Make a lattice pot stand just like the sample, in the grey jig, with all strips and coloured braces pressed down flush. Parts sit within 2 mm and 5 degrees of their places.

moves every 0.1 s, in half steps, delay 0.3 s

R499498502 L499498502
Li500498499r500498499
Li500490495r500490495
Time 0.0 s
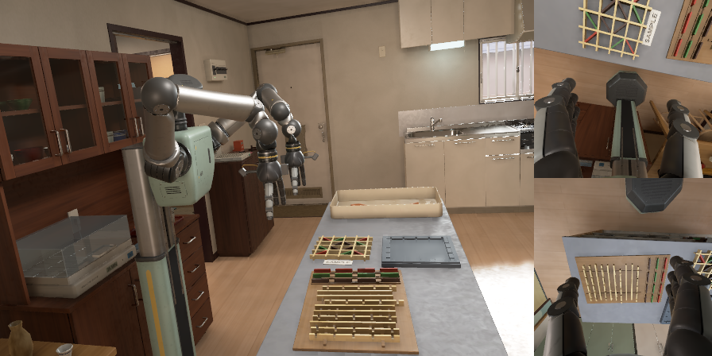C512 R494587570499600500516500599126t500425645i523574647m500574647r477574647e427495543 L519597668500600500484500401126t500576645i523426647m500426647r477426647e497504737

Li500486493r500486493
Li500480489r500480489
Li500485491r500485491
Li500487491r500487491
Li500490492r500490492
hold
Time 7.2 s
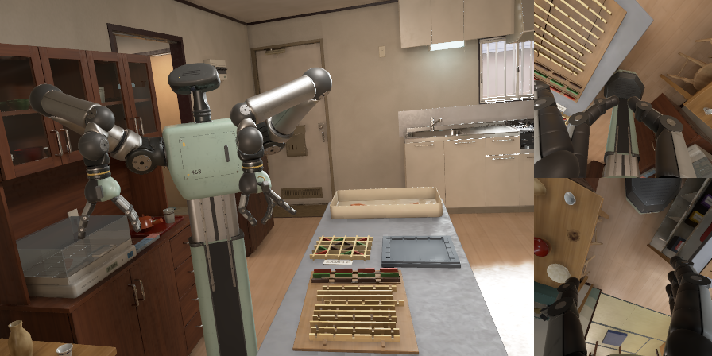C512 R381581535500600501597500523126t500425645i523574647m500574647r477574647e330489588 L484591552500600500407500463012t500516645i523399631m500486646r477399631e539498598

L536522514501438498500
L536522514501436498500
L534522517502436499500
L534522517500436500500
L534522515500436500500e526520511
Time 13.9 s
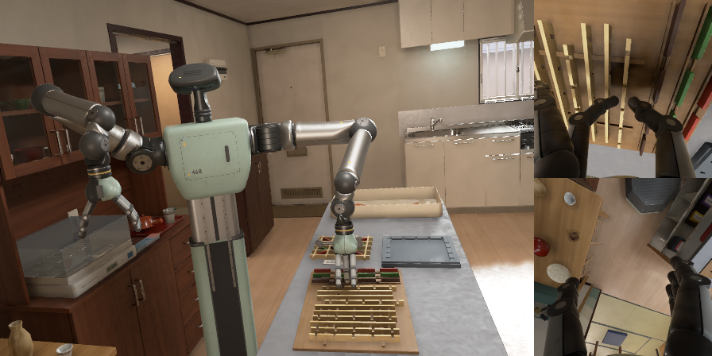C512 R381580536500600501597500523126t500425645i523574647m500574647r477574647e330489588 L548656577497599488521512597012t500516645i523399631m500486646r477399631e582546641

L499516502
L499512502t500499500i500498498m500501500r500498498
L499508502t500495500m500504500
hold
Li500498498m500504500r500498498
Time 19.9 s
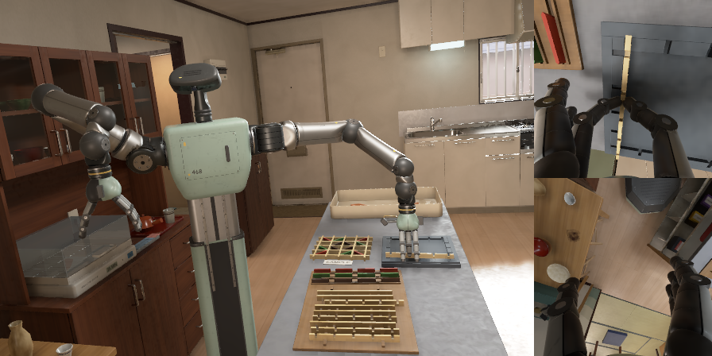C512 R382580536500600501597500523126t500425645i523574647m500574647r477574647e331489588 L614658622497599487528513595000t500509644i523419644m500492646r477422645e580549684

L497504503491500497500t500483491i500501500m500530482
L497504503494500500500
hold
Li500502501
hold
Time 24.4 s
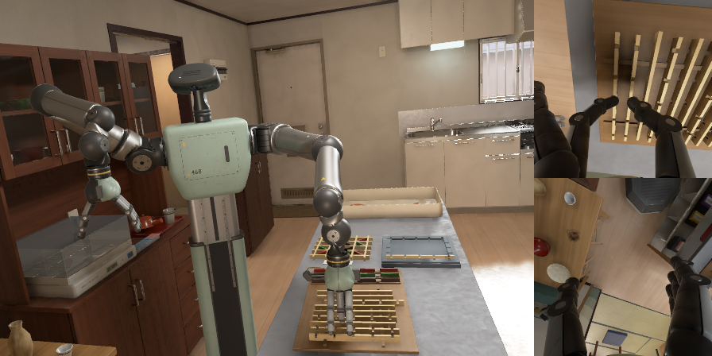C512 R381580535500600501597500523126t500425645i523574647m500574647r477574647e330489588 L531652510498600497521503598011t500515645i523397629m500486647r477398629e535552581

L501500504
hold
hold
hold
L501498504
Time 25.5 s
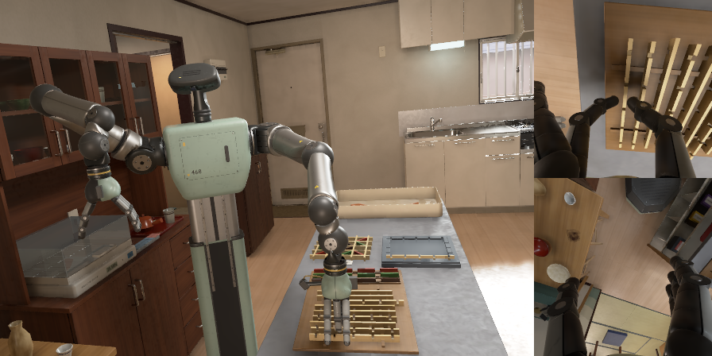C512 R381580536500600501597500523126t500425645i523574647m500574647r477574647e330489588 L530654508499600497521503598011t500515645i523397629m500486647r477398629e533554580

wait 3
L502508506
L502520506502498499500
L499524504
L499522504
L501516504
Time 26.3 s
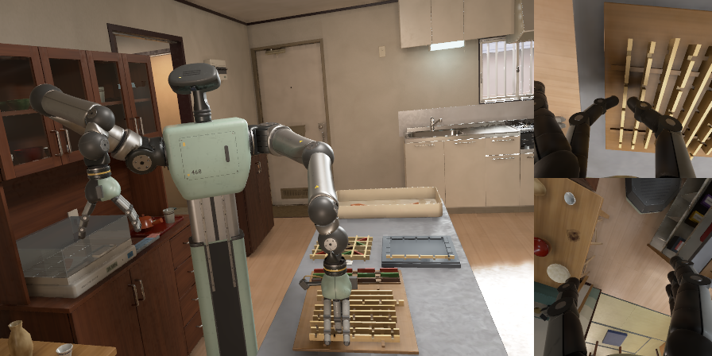C512 R381580536500600501597500523126t500425645i523574647m500574647r477574647e330489588 L530656508499600497521503598011t500515645i523397629m500486647r477398629e532556580

L502512506t500499500m500502500
L502506506t500496500m500505500
L501502504
Lt500496500m500505500
Lt500496500m500505500
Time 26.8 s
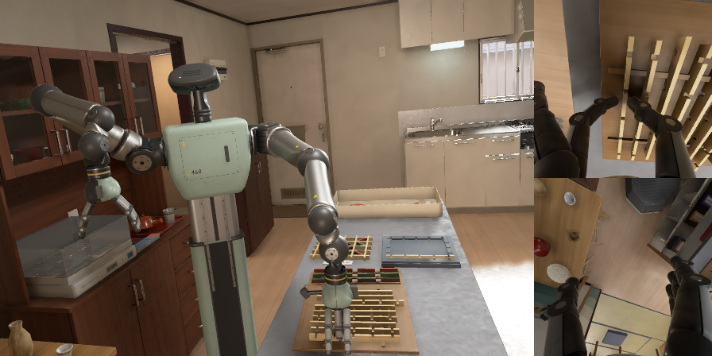C512 R381580536500600501597500523126t500425645i523574647m500574647r477574647e330489588 L530661508499600498521502598010t500515644i523397629m500487647r477398629e529559579

L499498504t500499500m500502499
Lt500493497i500503502m500513494r500503502
L499496504t500485492i500505504m500523486r500506505
L501484504t500480489i500506505m500530481r500506505
L502470508t500481490i500506505m500528483r500506505e513474502
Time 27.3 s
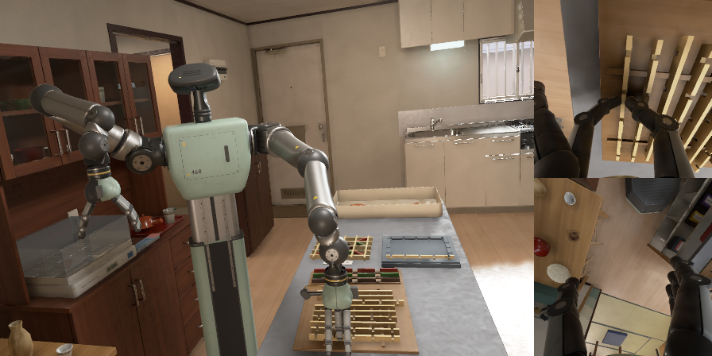C512 R381580536500600501597500523126t500425645i523574647m500574647r477574647e330489588 L530661508499600498521502598003t500512645i523397629m500491647r477398629e529559579

L510454520i500506505m500529483r500506505
L524446537498502501500i500507505r500507505
L545456566i500507504r500507504
L564476594i500507504r500507504
L574492605498502501500i500507504r500507504
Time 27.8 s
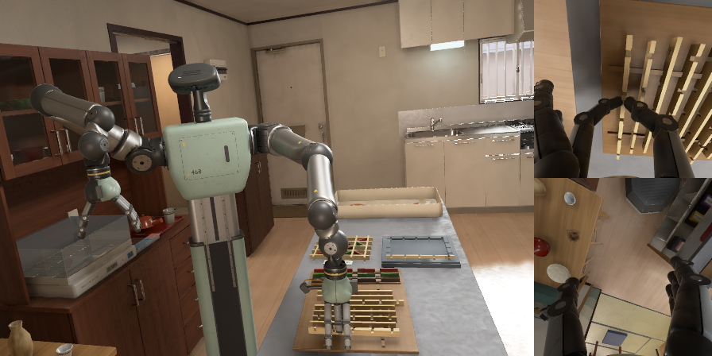C512 R381581535500600501597500523126t500425645i523574647m500574647r477574647e330489588 L531654510499600497521503598000t500510644i523406636m500493646r477406636e539551583

L575496609i500506503r500507504
L573498610498502501500i500505503r500507504e581486597
L572498608i500505503r500506503
L573500610498502501500
L573500610i500505503
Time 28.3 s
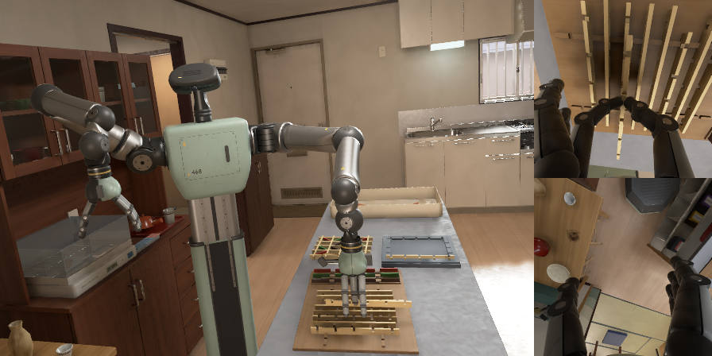C512 R381580536500600501597500523126t500425645i523574647m500574647r477574647e330489588 L549649536499600495522505597000t500510644i523416641m500493646r477417643e568545608

L575500609
L575498609498502501500
L572498606
L572498608498502501500
L572498608
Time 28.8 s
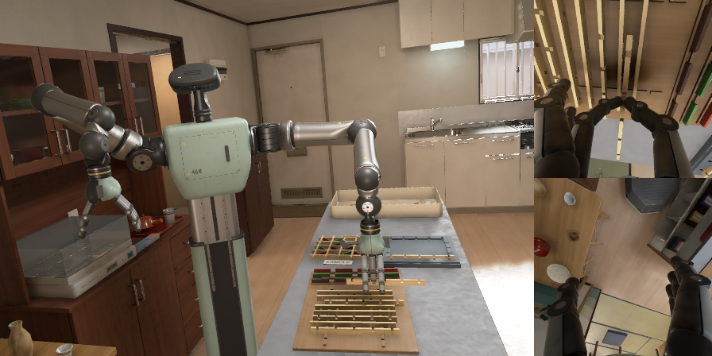C512 R381580536500600501597500523126t500425645i523574647m500574647r477574647e330488588 L570650565499600493524507597000t500510644i523422645m500493646r477421645e582545640

L572498608498502501500
L572498608
L570498608
L570498608498502501500e480510585
L569498604e478512578
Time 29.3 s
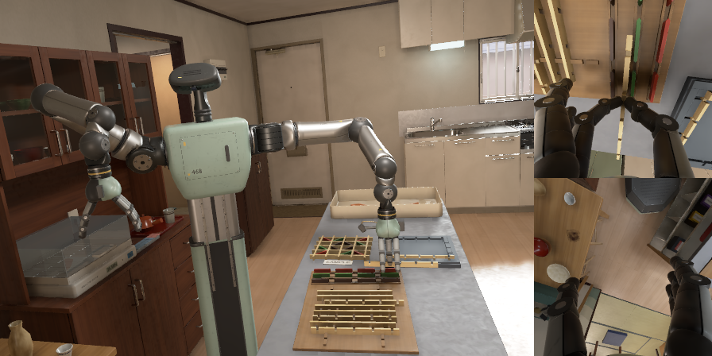C512 R381580536500600501597500523126t500425645i523574647m500574647r477574647e330488588 L591650595498599490526510596000t500510644i523422645m500493646r477421645e583547671

L566500599498500499500e481512562
L560500588e483508547
L547504572499502498500
L536510556500502500500
L523514535
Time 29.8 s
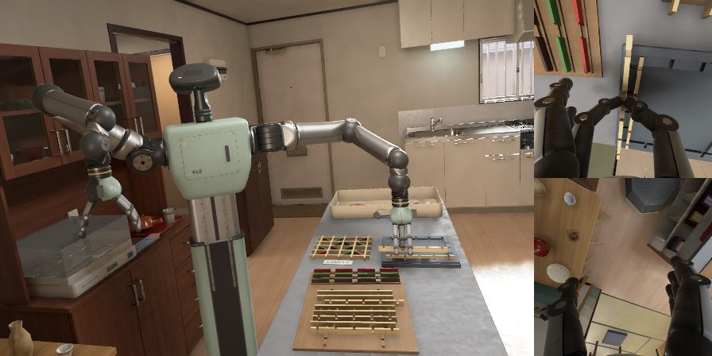C512 R382580536500600501597500523126t500425645i523574647m500574647r477574647e331489588 L610650622498599488527512596000t500510644i523422645m500493646r477421645e577549691

L510516518
L502510508499500498500
hold
hold
hold
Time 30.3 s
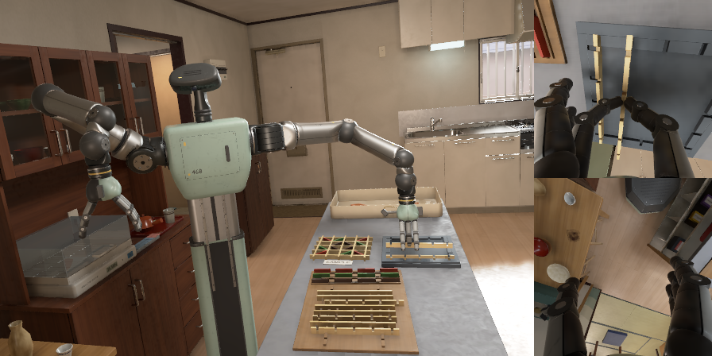C512 R382580536500600501597500523126t500425645i523574647m500574647r477574647e331489588 L618654633498599488527512595000t500510644i523422645m500493646r477421645e576549693

hold
hold
L496498499
L495496497
hold
hold
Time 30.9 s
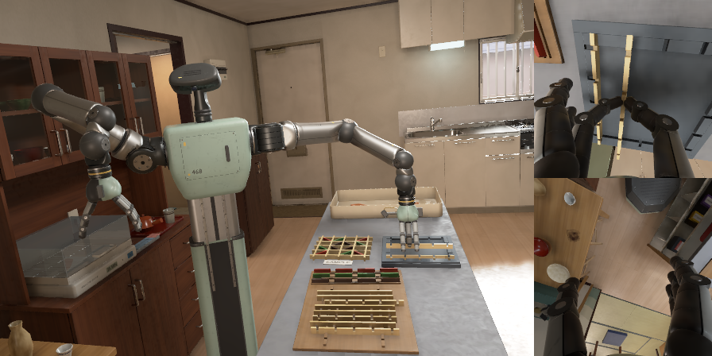C512 R382580536500600501597500523126t500425645i523574647m500574647r477574647e331489588 L618654633498599487527513595000t500510644i523422645m500493646r477421645e576549693

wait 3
L496500501
L496506501499500502500
L497508503
L497508503499500502500
L496508501
L496508501
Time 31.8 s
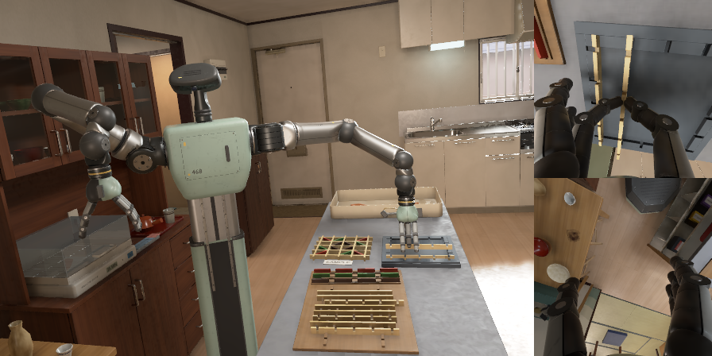C512 R381580536500600501597500523126t500425645i523574647m500574647r477574647e331489588 L617655633497599487527513595000t500510644i523422645m500493646r477421645e576549692

L496506501501498502500
L499504502
L499502504
L499500504
L499500502
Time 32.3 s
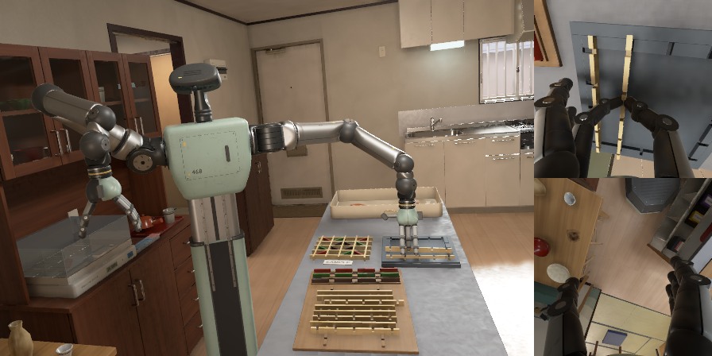C512 R382580536500600501597500523126t500425645i523574647m500574647r477574647e331489588 L617657633495599487526514595000t500510644i523422645m500493646r477421645e577549691

L500500500
L501500498499500498500
L502502499
L499506502499500496500
L499506502498500494500
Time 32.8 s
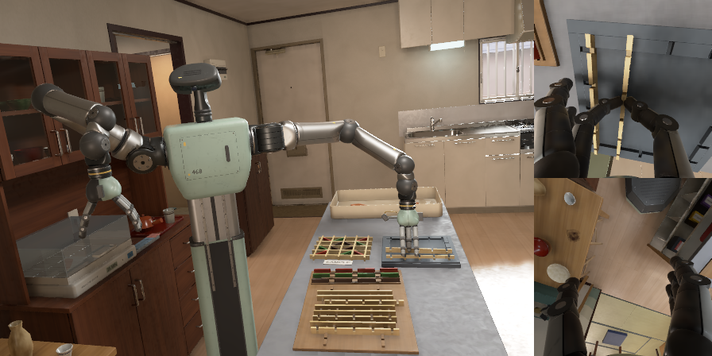C512 R382580536500600501597500523126t500425645i523574647m500574647r477574647e331489588 L617658633495599487526514595000t500510644i523422645m500493646r477421645e577549690

L496506501
L496504501
hold
hold
Lt500487494m500519490r500501500
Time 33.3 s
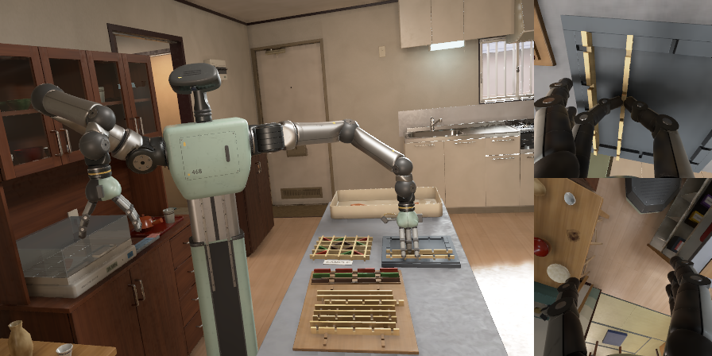C512 R381580536500600501597500523126t500425645i523574647m500574647r477574647e331489588 L617660633498599486527514595000t500510644i523422645m500493646r477421645e577549691

L499498502t500497499m500505498r500501500
Lt500501500m500499500r500499500
Lr500499500
Lt500501500
Lt500501500m500500499
Lt500503500m500498500
hold
Lm500498500
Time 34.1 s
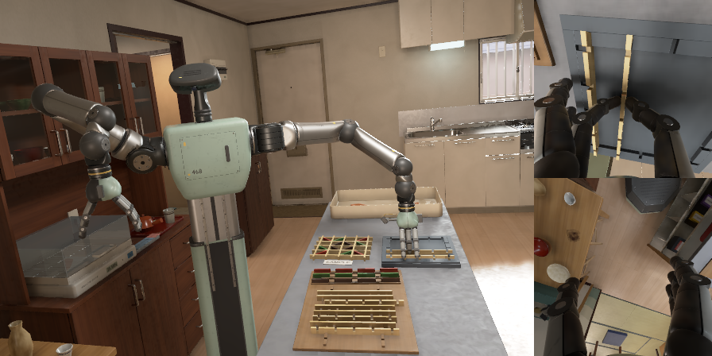C512 R382580536500600501597500523126t500425645i523574647m500574647r477574647e331489588 L617660633498599486527514595004t500512644i523422645m500490646r477421645e577549691

Li500491495m500498500r500491495
L496494501i500486492m500498500r500486492
L496484501i500486492m500498500r500486492
L496472499i500487491r500487491
L488458487i500489492r500489492
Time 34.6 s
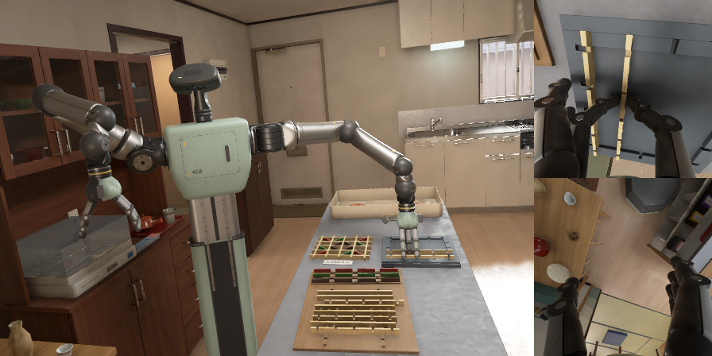C512 R382580536500600501597500523126t500425645i523574647m500574647r477574647e331489588 L617660633498599486527514595009t500515644i523416642m500488646r477414641e577549691

L474454468t500501501i500491493r500492493
L455468442502500499500r500495495e504506486
L438486419i500496497r500497497
L428494401502498499500
L426498401504498499500
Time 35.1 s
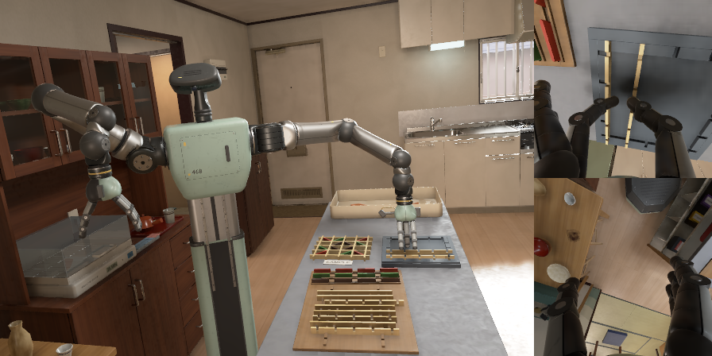C512 R381580536500600501597500523126t500425645i523574647m500574647r477574647e331489588 L612651626499599486527513595011t500515645i523400631m500486646r477400631e576550692

L424498400
L425498404502498501500
L427496403502498501500
L426496399
L426498401502500499500
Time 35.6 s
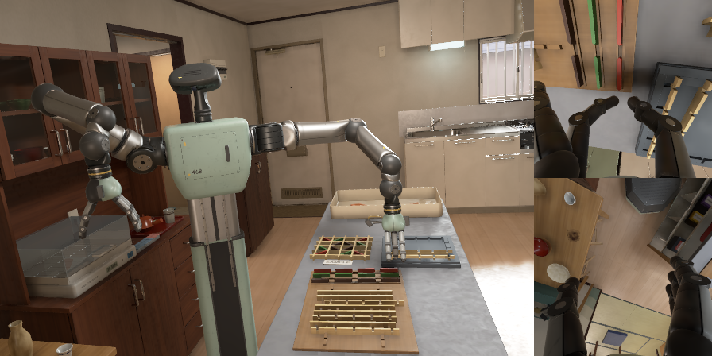C512 R382580536500600501597500523126t500425645i523574647m500574647r477574647e331489588 L592651599499599490525510596012t500516645i523398629m500486646r477397629e582547672

L424498400502498499500e495488380
L424496400502498499500e486488379
L426496401502498499500e474490380
L426498401
L424498402502500501500
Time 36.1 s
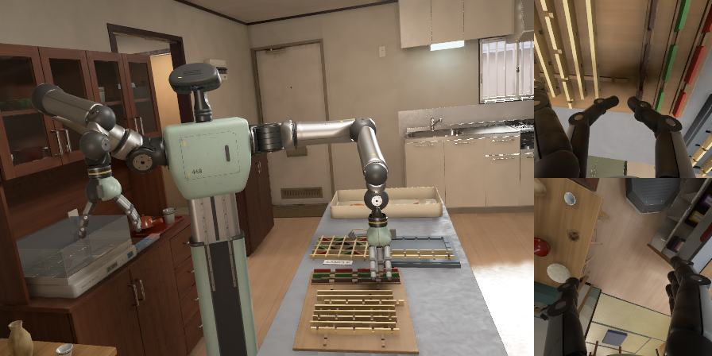C512 R382580536500600501597500523126t500425645i523574647m500574647r477574647e331488588 L572651571499600492524508597012t500516645i523398629m500486646r477397629e582544642

L427498403
L427496403502498499500
L426496401
L427498405502498499500e420510401
L432498412e417506412
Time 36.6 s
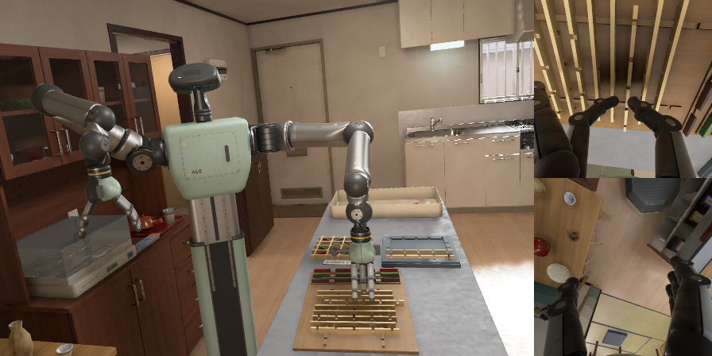C512 R381580536500600501597500523126t500425645i523574647m500574647r477574647e330488588 L551650543499600495523505597012t500516645i523398629m500486646r477397629e569545611

L441498424500500500500
L452504439500500500500
L466510456
L479514473
L493516490
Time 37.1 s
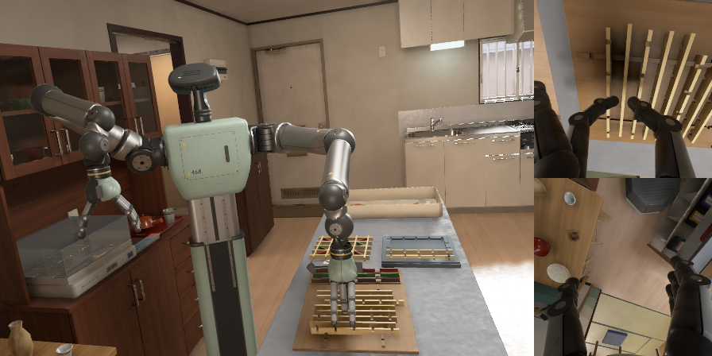C512 R381580535500600501597500523126t500425645i523574647m500574647r477574647e330488588 L534651520499600497522503598012t500516645i523398629m500486646r477397629e549548589

L498510499500500500500
hold
hold
hold
hold
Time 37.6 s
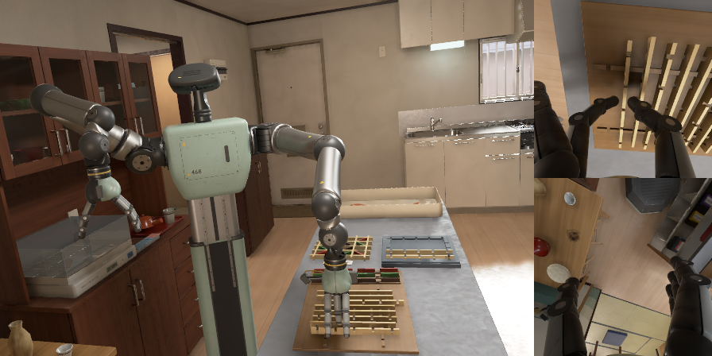C512 R381580536500600501597500523126t500425645i523574647m500574647r477574647e330489588 L531654516499600497522503598012t500516645i523398629m500486646r477397629e543551585

hold
L501498504
L504500505
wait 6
L501508504500498500500
L502520501
L501524502
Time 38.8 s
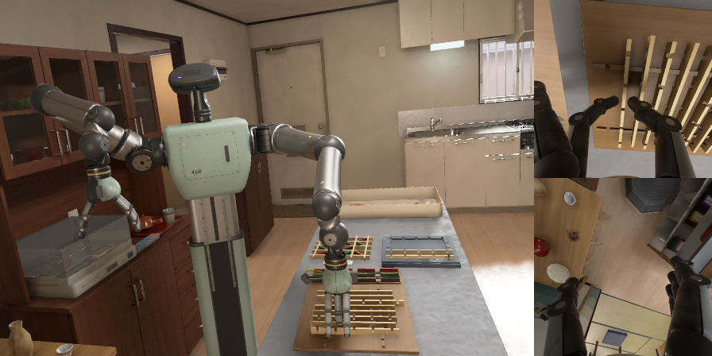C512 R381580536500600501597500523126t500425645i523574647m500574647r477574647e330489588 L532654516499600497522503598012t500516645i523398629m500486646r477397629e543551585

L501522502
L501516504
L501510504t500498500m500501501
L501506504t500494500m500504501
L501504504
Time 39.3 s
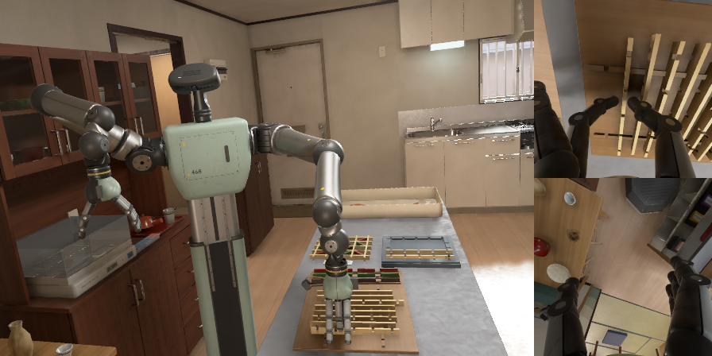C512 R381580536500600501597500523126t500425645i523574647m500574647r477574647e330489588 L532660516499600497521503598012t500516645i523398629m500486646r477397629e541555584

Lt500494500m500506500
L499498502t500494500m500507500
Lt500496498m500507497r500500501
Lt500489494i500504503m500518490r500503503
L501496502t500482489i500506505m500529482r500506505
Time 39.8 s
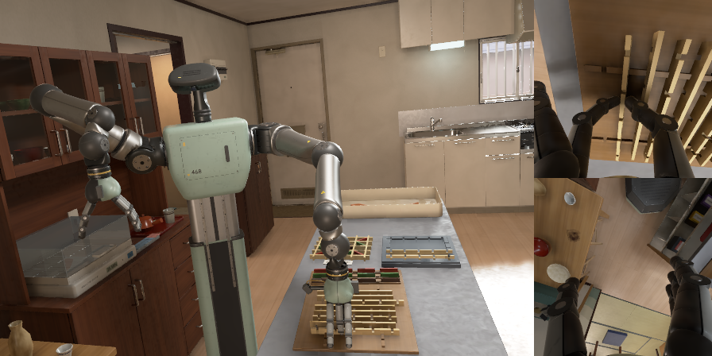C512 R381580536500600501597500523126t500425645i523574647m500574647r477574647e330489588 L532662516499600497521503598003t500511645i523398629m500490648r477397629e541556584

L501486502t500480488i500506505m500530481r500506505
L501472504t500480489i500506505m500530482r500506505
L508456514500506500500i500506505r500506505
L519446530500516500500i500507505r500507505
L542456556498534501500i500507504r500507505e565456543
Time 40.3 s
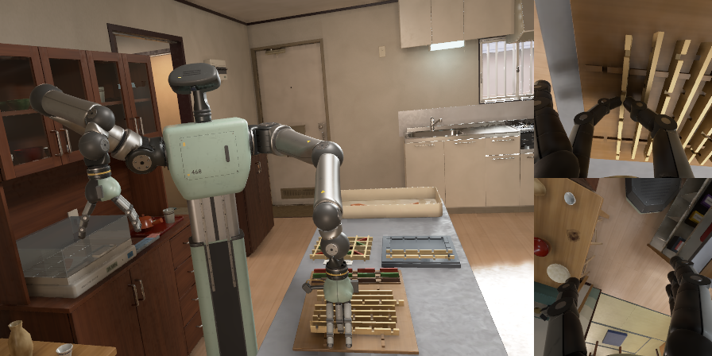C512 R381580535500600501597500523126t500425645i523574647m500574647r477574647e330489588 L532660516499600497521503598000t500509644i523403634m500492646r477403633e542554585

L563474583498550501500i500504503r500507504e582456563
L574488599501558502500t500481490i500505503r500507504
L575496603501560502500i500506503r500506503
L576498600501560502500i500502501r500506503
L577498602501562502500i500503501r500506503
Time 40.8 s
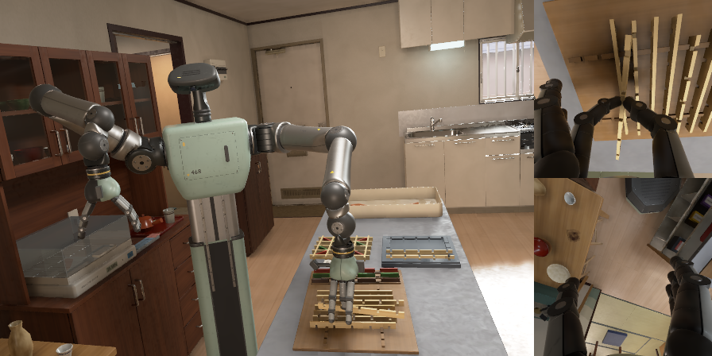C512 R381580536500600501597500523126t500425645i523574647m500574647r477574647e330489588 L542650530498600496549504587000t500509644i523411640m500492647r477412640e561543600

L575500603501564502500i500504502m500531481r500505503e553496591
L573500603500564500500e549512598
L574498601500562500500e540514597
L574498601501562502500i500503501r500501500e530508591
L574498601501562502500e523514591
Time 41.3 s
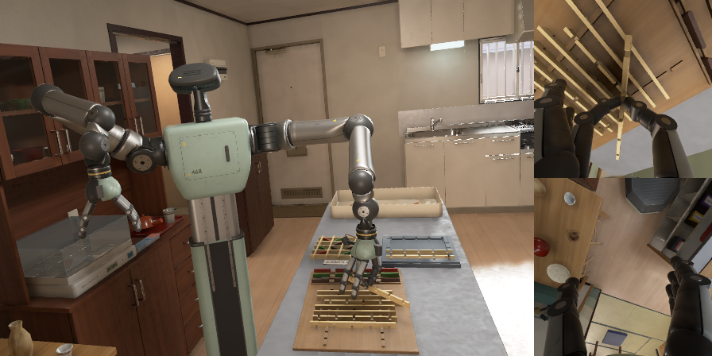C512 R381580536500600501597500523126t500425645i523574647m500574647r477574647e330488588 L563650557495600497589505545000t500509644i523418643m500492647r477420644e577541627

L572500599501562502500e515514585
L572498601501562502500e508506581
L574496601501562502500
L574498601501564502500
L572500601501564502500
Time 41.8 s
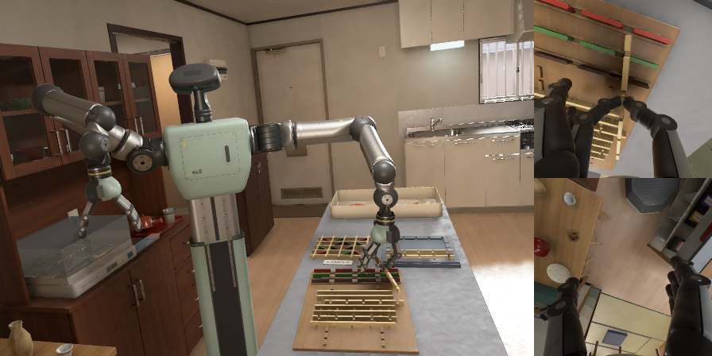C512 R381580536500600501597500523126t500425645i523574647m500574647r477574647e330489588 L584650585493600500599507488000t500509644i523422645m500492647r477422645e583544653

L572498599500562500500
L572498599500562500500
L572498599502564499500
L572498599502564499500
L572496599502562501500
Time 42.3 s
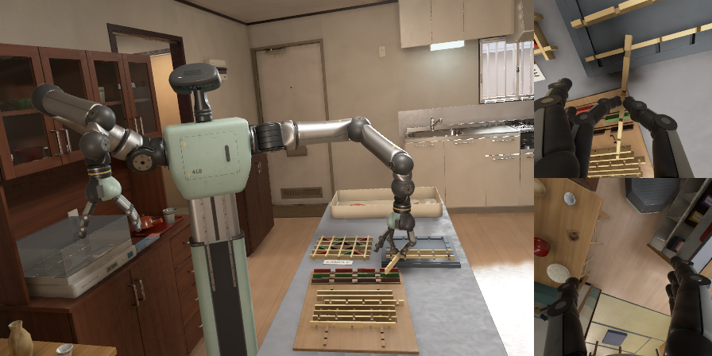C512 R382580536500600501597500523126t500425645i523574647m500574647r477574647e330489588 L605650612493600503575507434000t500509644i523422645m500492647r477422645e582547672

L570496600502562501500
L572496601500564500500
L569498598500562500500
L563498590502556499500
L557498577502550499500
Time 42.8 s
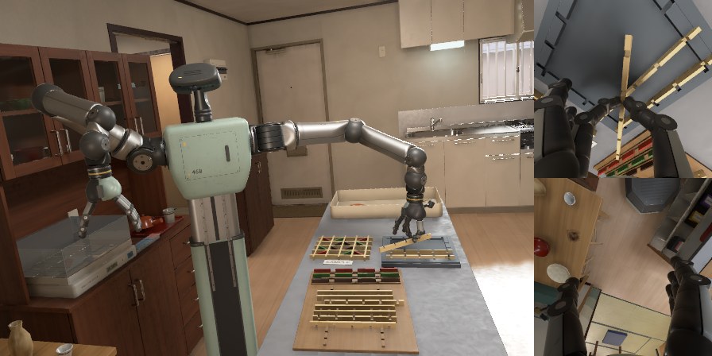C512 R382580536500600501597500523126t500425645i523574647m500574647r477574647e331489588 L626650640496600508525509404000t500509644i523422645m500492647r477422645e580548681

L546504563502542499500
L533510548501532498500
L519514530499518498500
L509514516500508500500
L502508506
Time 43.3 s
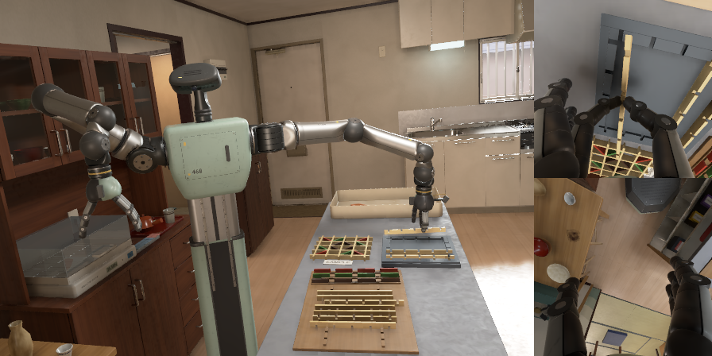C512 R382580536500600501597500523126t500425645i523574647m500574647r477574647e331489588 L642651661500600510479509403000t500509644i523422645m500492647r477422645e581548680

hold
hold
hold
hold
hold
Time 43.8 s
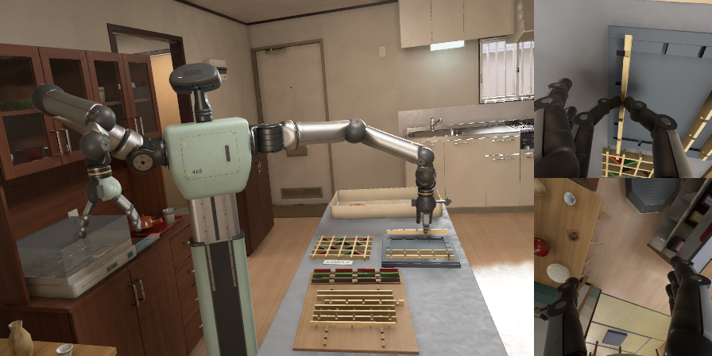C512 R382580536500600501597500523126t500425645i523574647m500574647r477574647e331489588 L644654664500600510473509404000t500509644i523422645m500492647r477422645e581548678

L496498499
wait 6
L496500501501502498500
L497504503
L497508503503500497500
L497508503503500495500
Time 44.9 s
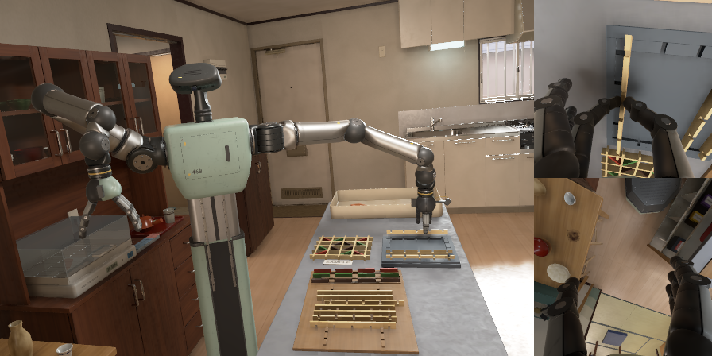C512 R382580536500600501597500523126t500425645i523574647m500574647r477574647e331489588 L644654664501600510473510404000t500509644i523422645m500492647r477422645e581548679

L496508501503500495500
L497508503503500495500
L499506502
L497504503
L498504499
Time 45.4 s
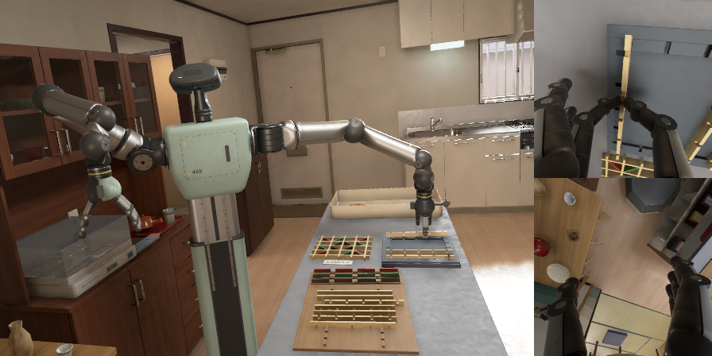C512 R382580536500600501597500523126t500425645i523574647m500574647r477574647e331489588 L644657664504599512473513405000t500509644i523422645m500492647r477422645e581548680

L498502499
L496500501
L495500504
L495500504
L495502504502500499500
